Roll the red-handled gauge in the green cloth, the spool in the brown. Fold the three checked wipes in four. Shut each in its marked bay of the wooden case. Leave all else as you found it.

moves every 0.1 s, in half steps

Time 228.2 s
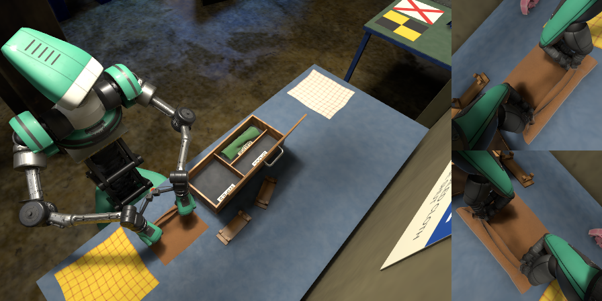C555 R427805355474593525583534456000t515538623i521548625m504546625r487547621l472549609e335753354 L455805382476594526458466584000t515458622i522450626m505458623r488457620l473451609e455760474

hold
hold
R499504498t504530485i497480490m501492495r500502501l500502500 L504500502t504473485i496521489m500503497r500498500l499498500
R500502497t502515494i499498498m501503498r500509501l499507501 L503498500t502489495i498507496m499492502r499491501l498491501
Rt500496500i500512500m500515501r500516501l499517501 L504498499t500508501i499489500m499484502r499481502l499484501
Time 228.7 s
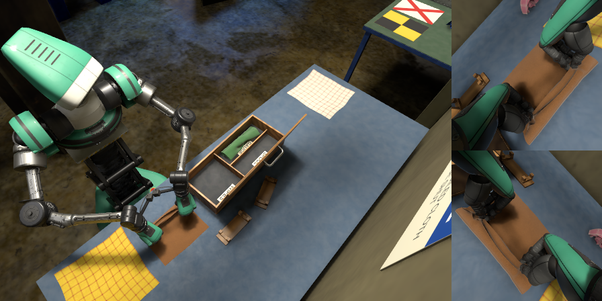C555 R428805355474593524583534456000t515538622i522549625m504547625r487549622l472551609e335753354 L455805382476594526458466584000t515457622i523449626m505456623r488455620l472449609e454760474

R500500497t500489502i499516501m500518501r500517500l500518500 Lt500516503i499485501m499481503r499480502l500483500
R502500496t500485503i500519500m500518501 L503498497t500520504i499483500m500485502r500486501l501491499
R503496497i500511500m500509500r500506499l501506499 Lt500512502i499490499m500489501r500492500l501494499
R504496499t500493501i500503499 L500496497i500497499
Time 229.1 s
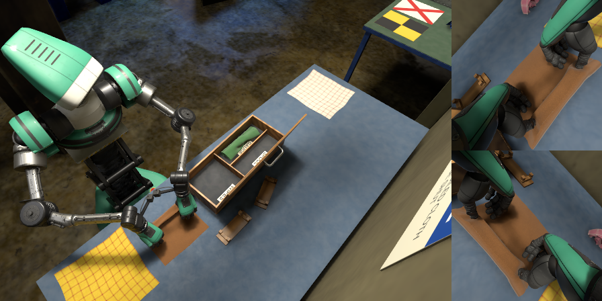C555 R428805354474593524583535456026t515527624i521569626m504567625r487566622l472569609e335753354 L456804382477594527457466584024t515474625i521432626m504437625r487435621l472433609e454760473

L500496497t500499500i500501500m500496500
Rt500501500i500498500 Lt500499500
Li500501500
L500500500
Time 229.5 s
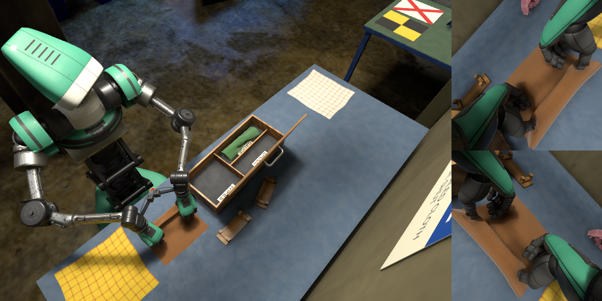C555 R428805354474593524583534456027t515525625i521567625m504567625r487567621l473569609e336753355 L456804381477594527457466584025t515473624i521433626m504433625r487433621l473431609e454759473

hold
Rt500499500i500501500m500501500r500502500l500501500 Lt500501500m500499500r500499500l500499500
R502498499t500494500i500507500m500506500r500507500l500507500 L500498500t500506500i500494500m500493500r500493500l500493500
R502494499t500490500i500511500m500510500r500511500l500510500e500492497 L502496499t500510500i500490500m500489500r501489500l500490500
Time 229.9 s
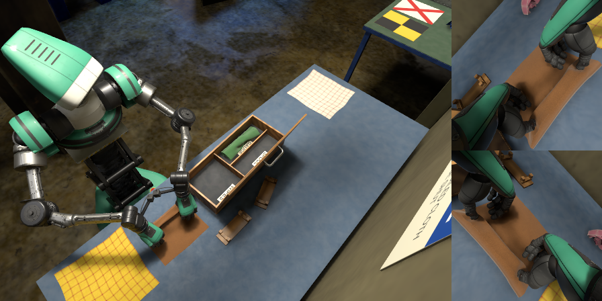C555 R428805354474593524583534456029t515525625i521568625m504569625r487569621l473571609e336753355 L456804381477594527457466584028t515475624i521432625m504432625r487431621l473429609e454759473

R503488497i500509500l500509500e499490496 L503490497497500500500m500491500l500491500
R503484495500500497500e499490496 L505484496496500498500l500495500e506490501
R502478493499500496500 L505478496496500498500i500498500
R501474494497500493500 L504474499495500497500
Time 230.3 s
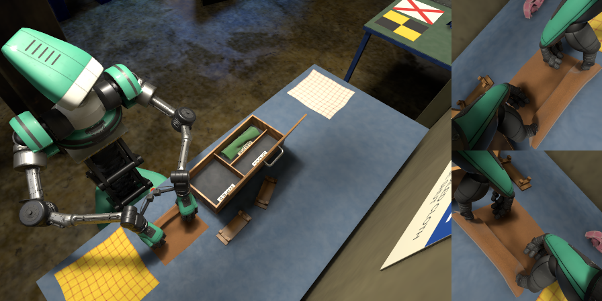C555 R429802353475594524584533456045t515517625i521577625m504577625r487578621l473580609e336751354 L457801380477594525457468584045t515483624i521423625m504423625r488422621l473421609e455758473

R496474498494500489500 L501474504491498495500
R493474501489502483500 L499472508482498491500
R488474502489502480500 L499472511478498489500
R485472504489502480500 L499472514478498489500
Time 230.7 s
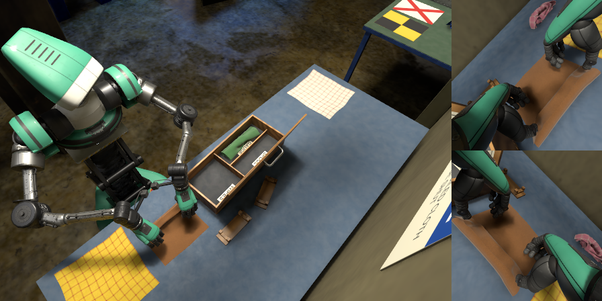C555 R428797353486597518586521454046t515517625i521577625m504577625r487578621l473580609e329750352 L457796381483598514455479587046t515483624i521423625m504423625r488422621l473420609e457758479

R487474503491502482500 L497476513481498489500
R490478503492502483500 L497480513485498491500
R491486502493502488500 L498486510489498493500
R494490502495500491500 L499490506492500496500
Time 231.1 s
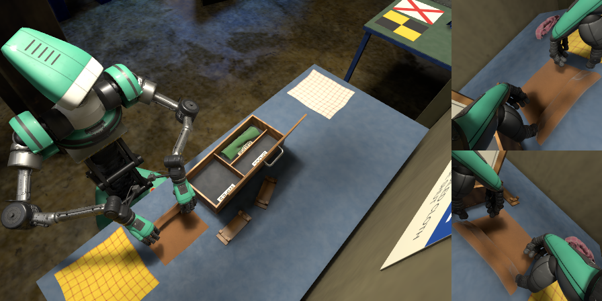C555 R427793353497599512587508452046t515517625i521577625m504577625r487578621l473580609e322750351 L457792383489599503452492588046t515483624i521423625m504423625r488422621l473420609e459759486

L500494503
R498498501
hold
hold
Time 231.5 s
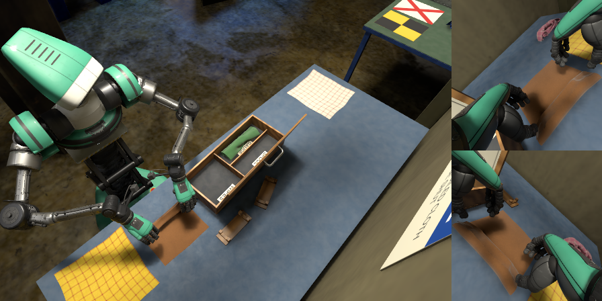C555 R426792353499599511587506452046t515517625i521577625m504577625r487578621l473580609e321750351 L457791383490599501453494588046t515483624i521423625m504423625r488422621l473420609e459759487

R498500501500502500500 L497502500498498501500
R498502504500502497500 L494504502497498500500
R496506508501504494500 L491506505496498501500
R494510512502504493500 L488508504493496501500
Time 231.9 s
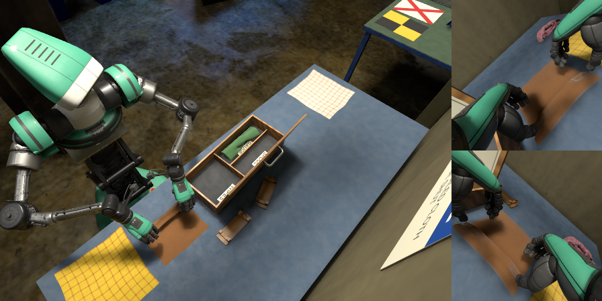C555 R426793354502599511586504450046t515517625i521577625m504577625r487578621l473580609e320751351 L456792384489599499451496587046t515483624i521423625m504423625r488422621l473420609e459760488

R493514516504506492500 L487512506490494503500
R494516518502506490500 L481516508490494503500
R492518519501508489500 L481518508490492503500
R491516518503508487500 L481518508490492503500
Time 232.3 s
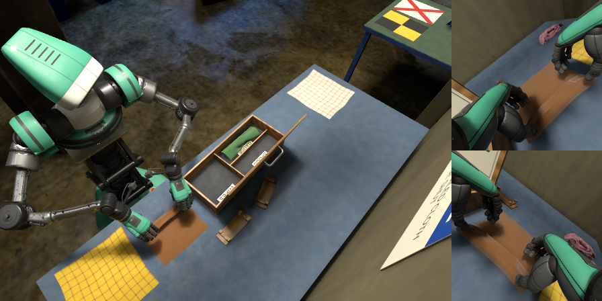C555 R425796358510599513584499446046t515517625i521577625m504577625r487578621l473580609e316754351 L452795385488599491447502585046t515483624i521423625m504423625r488422621l473420609e458763493

R491518518504508489500 L482518507490494503500
R493518516504506489500 L485518507490494503500
R494520512502504493500 L487522506491494502500
R496522511501502494500 L489522506
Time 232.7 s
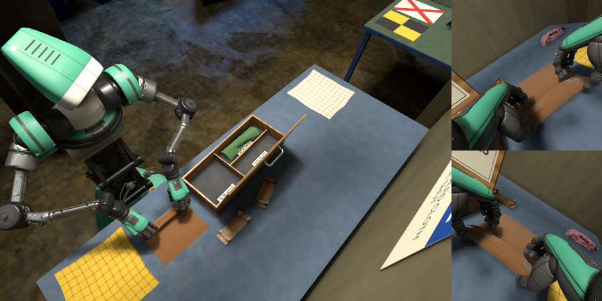C555 R423800361517598514582494443046t515517625i521577625m504577625r487578621l473580609e312756353 L449799386487598483443506582046t515483624i521423625m504423625r488422621l473420609e456766497

R498524507 L493524503
R498526504 L497526503498500501500e498502507
R498526501 L497526500
R498526501 L500524500
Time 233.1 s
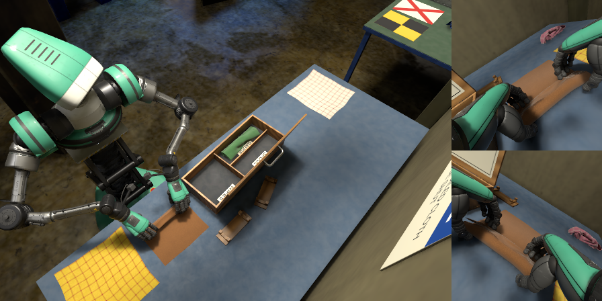C555 R423806362517597514582494442046t515517625i521577625m504577625r487578621l473580609e311759354 L448805386486597483443507582046t515483624i521423625m504423625r488422621l473420609e455767498

R500522500 L498524501
R501518502e502500499 L498520501
R500514503 L498512501
R500508500 L500506500
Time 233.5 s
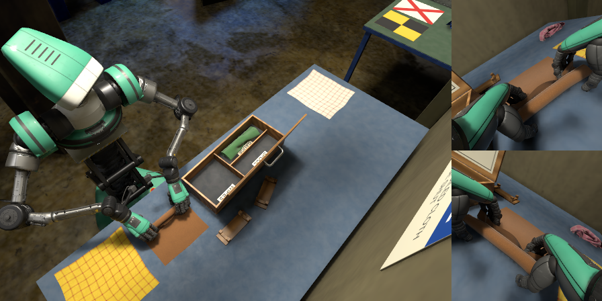C555 R423809362518597514582494442046t515517625i521577625m504577625r487578621l473580609e311759354 L448808386486597483443507582045t515483624i521423625m504423625r488422621l473420609e454769499

L500504500
hold
hold
Rt500506500i500495500m500495500r501495500l500495500 Lt500495500i500505500m500505500r500505500l500506500
hold
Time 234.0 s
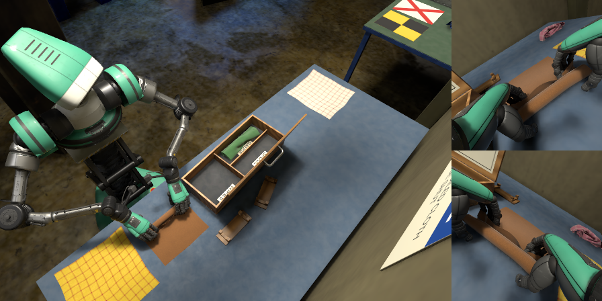C555 R423809362517597514582494442043t515517625i521576625m504575625r487576621l473577609e311759354 L448808386486597483443506582043t515483624i521424626m504425625r488424621l473423609e454769499

Ri500495500m500495500r500495500l500495500 Li500505500m500505500
Rt500506500i500495500m500495500r500495500l500495500 Lt500495500i500506500m500505500r500505500l500505500
Rt500506500i500495500m500495500r500496500l500495500 Lt500495500i500506500m500505500l500505500
Rt500507500i500495500m500495500r500496500l500495500 Lt500494500i500506500m500505500r500504500l500505500
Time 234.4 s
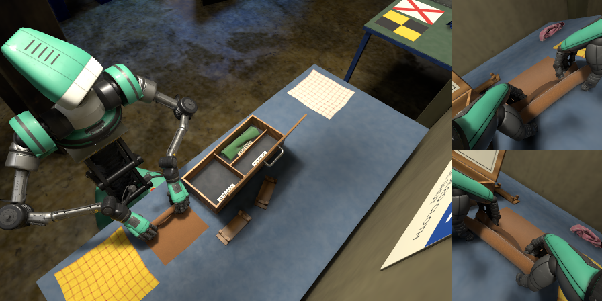C555 R423809362517597514582494443036t515519625i521570625m504569625r488570621l473571609e311759354 L448808386486597483443506582035t515481625i521431626m504431625r488430621l473430609e454769499

Rt500507499i500495500m500495500r500496500l500495500 Lt500493500i500506500m500505500r500504500l500505500
Rt500509499i500495500m500495500r500496500l500495500 Li500506500m500505500r499504500l500505500
Rt500509499i500495500m500495500r500496500l500495500 Lt500492500i500507500m500505500r499504500l500505500
Ri500494500m500495500r500496500l500495500 Lt500491499i500508499m500505500r500504500l500505500
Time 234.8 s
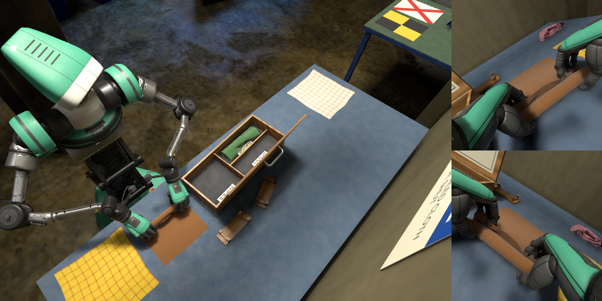C555 R423809362517597514582494442028t515521625i521566626m504563625r488565621l473565609e311759354 L448808386486597483443506582028t515479625i521435626m504437626r487435621l473436609e454769499

Ri500493500m500495500r500496500l500495500 Lt500491499i500509499m500505500r500504500l500505500
Rt500504499i500492499m500494499r500496500l500495500 Lt500489499i500504499m500506500r500505500l500505500
Ri500497499m500494499r500496500l500495500 Lt500494499m500507499r500504500l500505500
Rm500493499r500496500l500495500 Lm500507499r500505500l500505500
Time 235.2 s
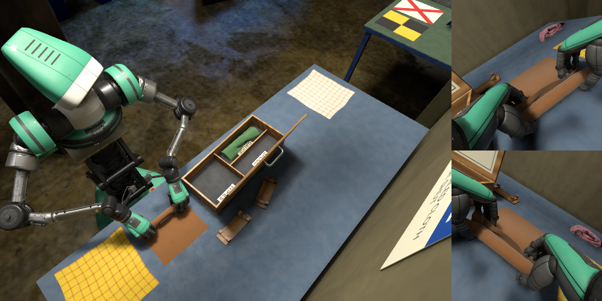C555 R423809362518597514581494442027t515520625i521564626m504560626r488560621l473559609e311759354 L448808386486597482443507582027t515479626i521436626m504439627r487440621l473442609e454769499

Rr500496500l500495500 Lt500487497i499508498m500504498r500507500l500504500
Rt500509499i500494499m501498499r500494500l500498500 Lt501478495i499512497m500506497r500507500
Rt501518496i499489497m501496497 Lt502469492i499516495m500508496
Rt502527493i499485495m501493496 Lt502468490i499517494
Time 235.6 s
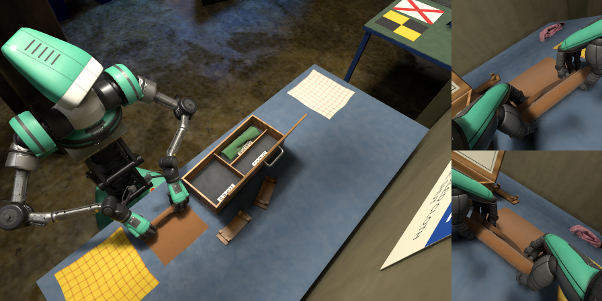C555 R423809362518597514581493442026t515521625i521564626m504560626r488554621l473556609e311759354 L448808386486597482443507582025t516478625i521437626m504440626r487446622l473445609e454769499

Rt502529492i499484494
Ri499484495
Rl500499500 Lt502470491
Rm500492497
Ri500483494r500499500
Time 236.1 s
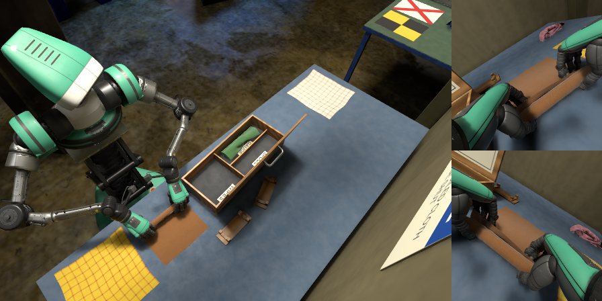C555 R423809362518597514581494442023t516523624i520564626m504559625r488554621l473555609e311759354 L448808386486597482443507582024t516477625i520437626m503440626r487446622l473445609e454769499

Rt501527492m500491497r500498500l500499500
hold
Ri499483495
Rl500499500
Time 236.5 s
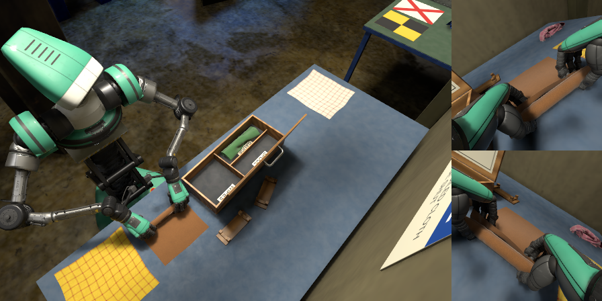C555 R423809362518597514581493442023t516523624i521563626m504559626r488553622l473555609e311759354 L448808386486597482443507582024t516477625i520437626m503440626r487446622l473445609e454769499

hold
Rt501528492i500482494m501491497r500499500
Rr500499500l500499500
hold
Rr500499500
hold
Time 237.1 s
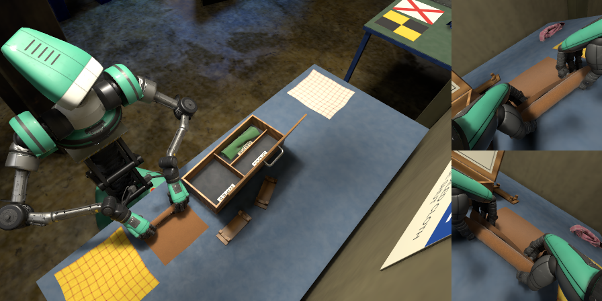C555 R423809362518597514581493442023t517523625i522563627m504559626r488552622l473553609e311759354 L448808386486597482443507582024t516478625i520437626m503440626r487446622l473445609e454769499

hold
hold
R500504503
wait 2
R501504502503500503500 L500504500503500500500
R501502502505500503500 L502504499504500502500
R503502500508500507500 L503502497508500507500
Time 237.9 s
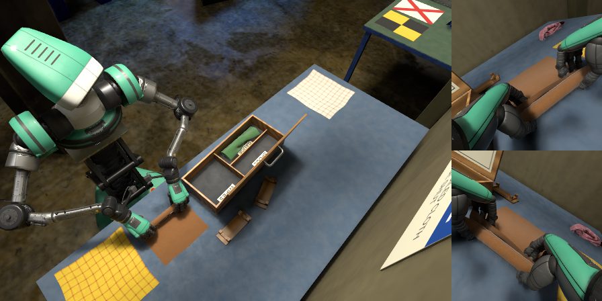C555 R423809361517597515581495442023t517523625i522563627m504559626r488551622l473553609e311759354 L448808386486598484443505582024t516478625i520437626m503440626r487446622l473445609e454769498

R503500497510498510500 L505500496510500510500m501508497
R504498499513498513500 L505498496513500513500t502469491
R506496498514498514500 L505496493514500514500
R505494496515500516500 L505494493514500514500t501473492i500515495
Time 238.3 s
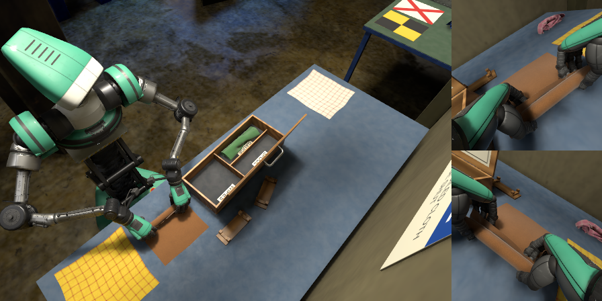C555 R424808361507597524581508442023t517523625i522563627m504558626r488551622l473553609e315758353 L449808386477597493444492582024t516478625i520437626m504440626r487446622l473445609e455767494

R506492495517500515500 L505492493514500514500t501475494i500514496m500507498
R506492495516498513500m500491496 L505492493514500514500t501472492i500515495m500507497
R506492495516498513500 L505492493514500514500t501470492i499517495m500508497
R507492497514500514500 L505492493514500514500t502469490i499518494m501509496l500501500
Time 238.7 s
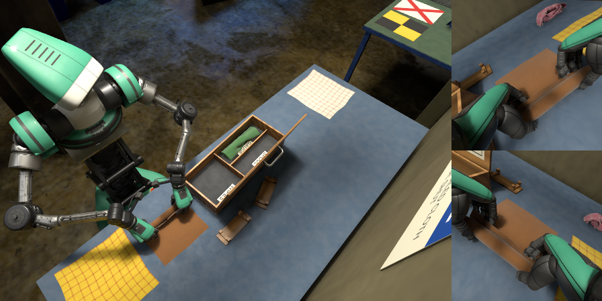C555 R424808360498594534580523444023t517523625i522563627m504559626r488551622l473553609e320757353 L450807385467594503445478580024t516478625i521437627m503440626r487445622l473445609e455766489

R506492498514500514500t501528492 L505492493514500514500
R506492498514498514500i499481494 L505492493514500514500
R505492496516498513500l500499500 L502492493513500513500
R506494495516498513500m501490496r500499500 L502494493513500513500t502469491
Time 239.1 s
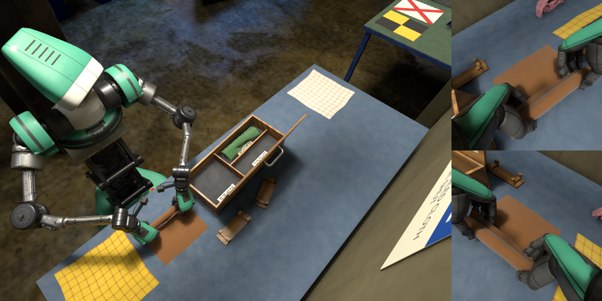C555 R425807359488589544576536447022t517524625i522564627m504559626r488551622l473553609e326756353 L450806384458590512448464577024t516477625i520437627m504440626r487445622l473446609e455764482

R505494496514500514500 L502494493514500514500
R506494498513500513500t500528491 L502494493514500514500
R506494498513498513500 L505494493514500514500r500503499
R507496497516498513500 L503494495514500514500
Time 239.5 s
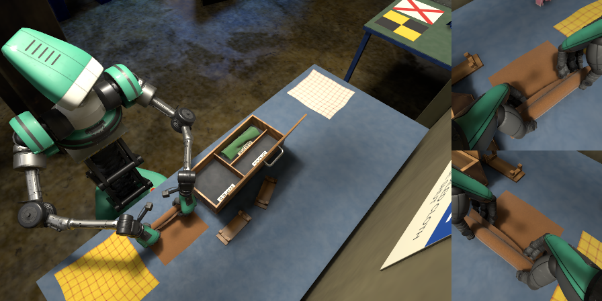C555 R426806359479583552572549451022t517524625i522564627m504559626r488550622l473552609e332755354 L451805383448583522452451573024t516477625i520437627m504440626r487445622l473446609e454762476

R507494497516500513500 L502494493513500513500
R506494498514500514500 L502496493513500513500
R506494498514498514500 L502494493514500514500
R506496498514498514500 L502494493514500514500
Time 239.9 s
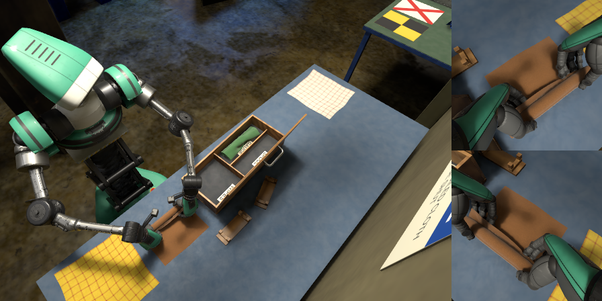C555 R427805358471574561567561457022t517524625i522564627m504559626r488550622l473552609e340754356 L452805383440574530458439567024t516477625i520436627m504440626r487446622l473446609e452760468

R506496498516500513500 L504494492513500513500
R506496498513500513500 L502496493513500513500
R504496499512500511500 L501496494512500511500
R503496500508498507500 L500496497508500507500
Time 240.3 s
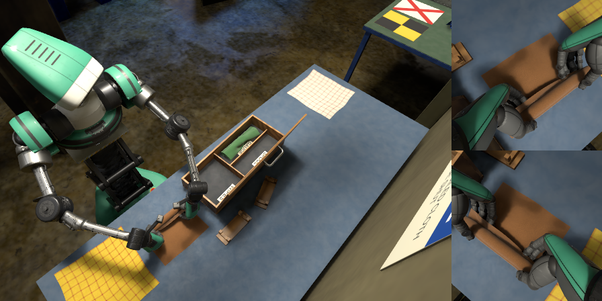C555 R427805357465566567561570462022t517524625i522564627m504559626r488550622l473552609e348752359 L453804382434566536463430561024t516477625i520436627m504440626r486446622l473446609e449756461

R501496502505498503500 L500496497504500505500
L499496498501500502500
L497498500
R501496502500500500500
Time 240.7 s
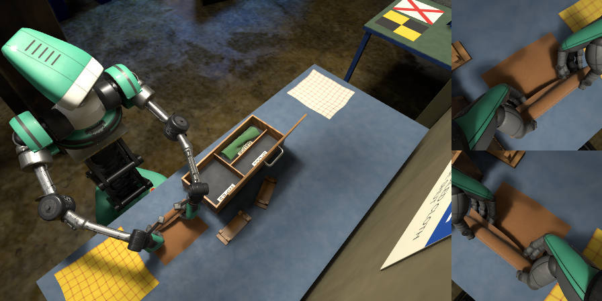C555 R427805357464564568560571464022t517524625i522564627m504559626r488550622l473552609e350752360 L453804382433565537464429560024t516477625i520436627m504440626r486446622l473446609e448755459

L497498500
hold
Lr501505498
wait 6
R501498504
R501500504 L497500500
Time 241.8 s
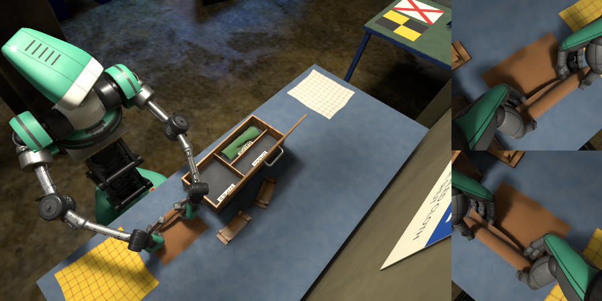C555 R428805357464564568560572464022t517524625i522564627m504559626r488550622l473552609e350752360 L453804382433565537464429560023t516477625i520436627m504441626r487446622l473446609e448755459

R500502503 L497502500499500498500
R500502503497498497500 L497504500497500497500
R498502504 L496504501
R498502507496500495500 L494502502495500497500
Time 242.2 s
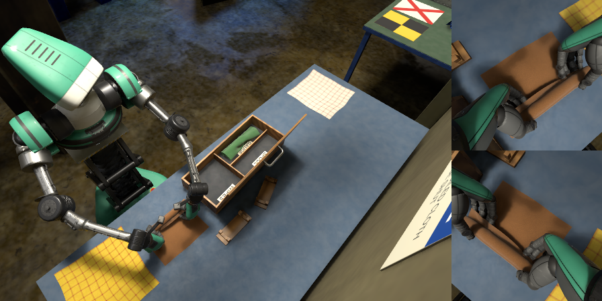C555 R427806357465565567560571463022t517524625i522564627m504559626r488550622l473552609e349752360 L453805382434566536463430561023t516477625i520436627m504441626r487446622l473446609e449756460

R496502508498500494500 L494502502495500497500
R496500508498500494500 L493500503493500495500
R496502508496500495500 L493502503496500495500
R495502509496498495500 L494502505496500495500
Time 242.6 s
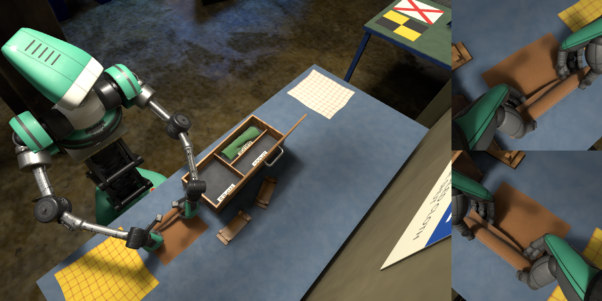C555 R427806358467569565563567461022t517524625i522564627m504558626r488550622l473552609e346753359 L452806382436569534461433563023t516477625i520437627m504441626r487446622l473446609e450758463

R495502509496498495500 L493502503
Rm500490496e488498494 L493502503497500497500e507500512
hold
Rt500528492
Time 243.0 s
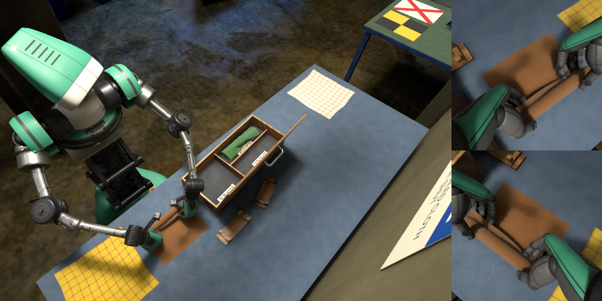C555 R426807358469571563564565459022t517524625i522564627m504558627r488550622l473552609e344753357 L452806383438571532460435565023t516477625i520437627m504441626r487446622l473446609e451758465

Ri498480493r500499500l500499500
hold
Rt501529491i498479493m501490495
Rt501529491
hold
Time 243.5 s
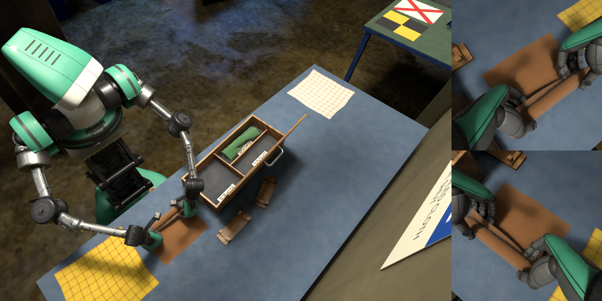C555 R426807358469571563564565460022t517524625i520564627m504558627r487550622l473551609e344753358 L452806383438571532460435565023t516477625i520437627m504441626r487446622l473446609e451758465

hold
hold
hold
hold
hold
hold
hold
hold
hold
R498502504500500500500
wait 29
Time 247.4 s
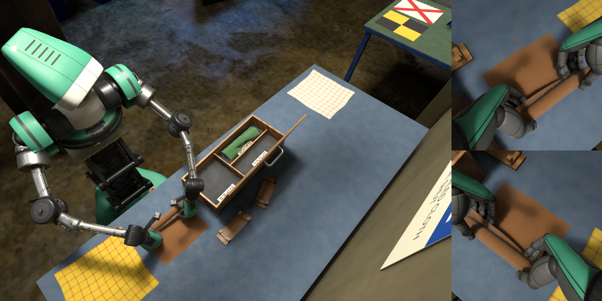C555 R426807358469571563564565459022t517524625i520564627m504558627r487550622l473551609e343753357 L452806383438571532460435565023t516477625i520437627m504441626r487446622l473446609e451758465

R498500504499500498500 L496500501497500500500
R498498504496500495500t500523494i500485496m500495497r500504501l498504501 L496500501495500497500t501476493i500513496m500504498r501499499l499496501
R498498504495500494500t499508498i501499498m500508499r499515501l498514501 L497498500493500495500t500491497i501500498m500493499r501488500l498487501
R500496503495500494500t499495499i501511498m500514499r499527501l498524500 L497496500495500494500t499504499i501489499m500488500r500482500l499479501
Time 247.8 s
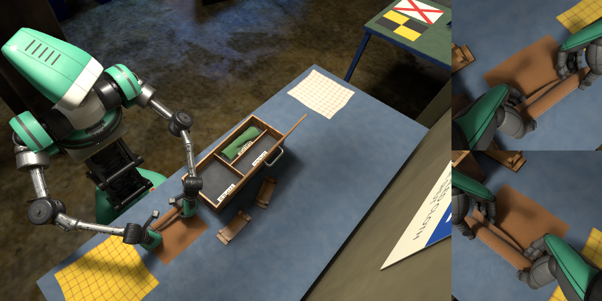C555 R426806359471573561566562457023t516525625i520566627m504561626r487558623l471559610e341754357 L451806383440574530458439567025t515476625i521434626m504438625r487440622l472438610e452759467

R501496502493500495500t499491500i501512498m500518499r500522500l500521499 L499496498493500495500t499508499i501487499m500483500r500480500l500483500
R502498499493500495500t499489499i501512498m501517499r501514499 L500498500493500495500t499510500i500488499m500483500r500485500
R500502497495500494500t499493500i500507499m501514499r501514499l502507499 L503502500495500494500t500506500i500494499m500486499r501486500l501493499
R500504497495500494500t500498500i500501500m501511499r501513499l501504500 L503502500495500494500i500499500m500489500r500488500
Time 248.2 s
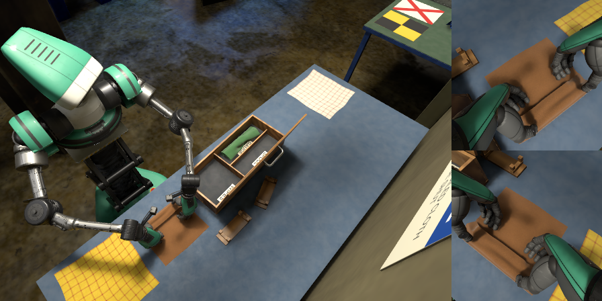C555 R426805359474577558569557455047t515515624i521579625m504576624r488573621l472578609e339754356 L451804383443578527455443569047t515484624i521421625m504423624r488426621l472423610e453760470

Rm500509500r500512500 Lr500488500
Rt500501500m500507501r500511500 Lm500493501r500490500
Lt500499500m500495501r500491500
Rt500502500m500506502r499505501l500498500 Lm500496502r500492501
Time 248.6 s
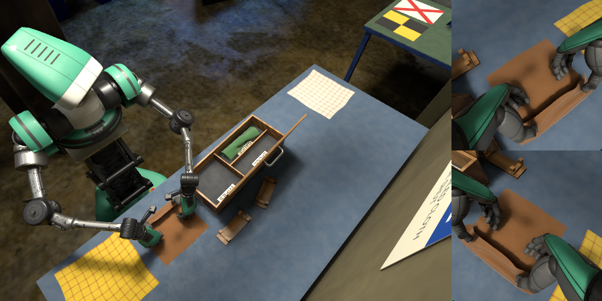C555 R426805359475578557569556454047t515516624i521577625m505579624r488577620l472580609e338754355 L451804383444578526455445570048t515484624i521422626m504420624r488422620l473420609e453760471

Rt500507500i500498500m500502502r499499502l500497500 Lr499492501
Rt500500501i500500501m500500501r499501502l500501500 Lm500497502
R501508494t500498500m500499501l500502500 Lr499493501
Ri500501500 Lm500497501r499493502
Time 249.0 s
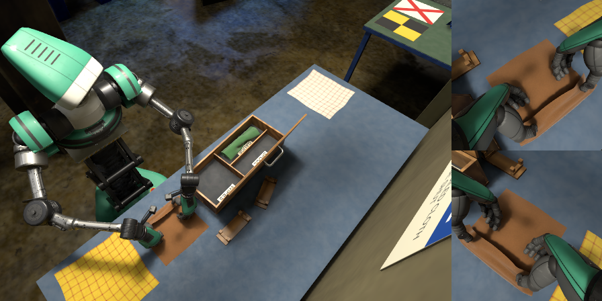C555 R427805359475578557570556454045t515517625i521577626m504577625r488575621l472580609e338754355 L451804383444579526455445570047t515483624i521422626m504421625r488422621l473420609e453760471

Rm499500501r499504501
Rr499505501 Lm500497501
hold
Rm500501501r499506501 Lm500498501
Rt500501500m500500501r499503501 Li500501500r499494501
R499504496497500500500t500502500i500499500m500499500r500499500l500495500 L503508500499500498500t500498500m500501500r499503500l500505500
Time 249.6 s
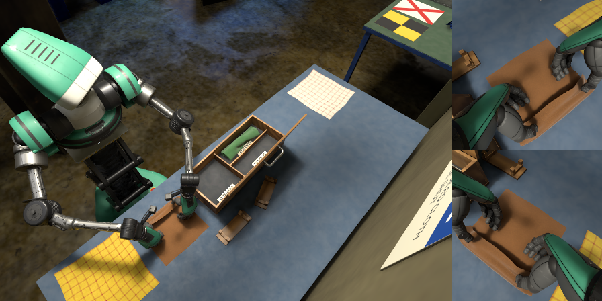C555 R427805359475578557570555454046t515516624i521577625m504577626r488575622l472580609e338754355 L451804383444579526455445570046t515483624i521423626m504422626r488423622l473421609e453760471

R497502497496500498500t500508499i500496499m500498499r500497500l500494500 L503504500497500497500t501492499i500505499m500503499r500505500l500506500
R496494498493500495500t500503500i500497500m500498500r500501500l500499500 L501496502495500494500t500498500i500503500m500503499r500502500l500501500
R496482501490500490500t500506500i500497500m500498500r500497500l500496500 L498484504490500490500t500494499i500504499m500503499r500504500l500503500
R497474505486500486500t501511498i500495499m500496499r500497500 L496474508484500487500t501487498i500507499m500505499r500504500l500503500
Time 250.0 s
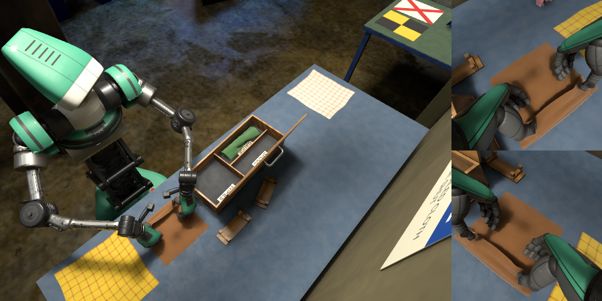C555 R427803358479583552573549452037t515522624i521574625m504574625r488573622l473575609e335754354 L451802383448583521452451573037t515478624i521427625m504425625r488427622l473425609e454760473

R493472508483500483500t500498500i500500501m500499500r500501500l500501500 L495472509482500484500t500502500i500499500m500501500r500499500l500499500
R490476510482500481500i500501500m500501500 L492476512482500481500
R489482512481500482500 L492482512482500481500r500496500
R487490513481500482500i500501500 L489490512481500482500
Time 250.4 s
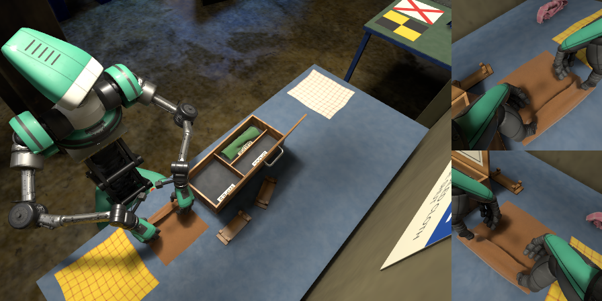C555 R425799360491591541578532446039t515520624i521574625m504574625r488575622l473577609e327753352 L450798385460591510446468578039t515480624i521426625m504426625r488425622l473423610e457761482

R487494513482500481500 L487492513481500482500
R486494514482500481500 L486494514481500482500
R485496517482500481500 L484496515481500482500
R484498515482500481500e460498499 L485498517482500481500
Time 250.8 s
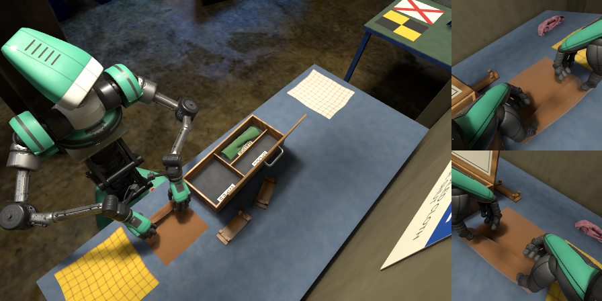C555 R423798363503596528581514443040t515519624i521574625m504575625r488575622l473577609e318754351 L448797387473596496443487581040t515481624i521426625m504426625r488425622l473423609e457763491

R484500515482500481500 L487498516482500481500
R486498514482500481500 L486500514482500481500
R487500513481500482500 L486502514482502484500
R486504514481500482500 L486504514481502482500
